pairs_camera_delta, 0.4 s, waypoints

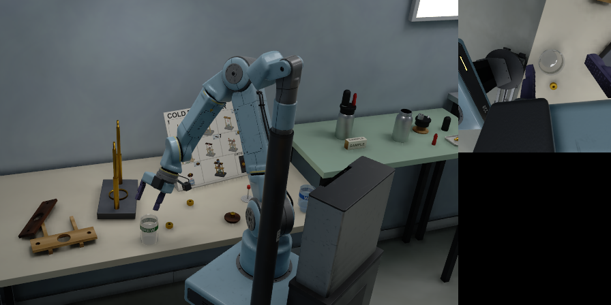R -231 168 1738, -38 92 8, -76 -36 54, 72. Base. Camera 1159, 6 -87 -49

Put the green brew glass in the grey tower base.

position x=+0 y=+45 z=+22 | base forward=+0 left=+0 turn_left=+0.0
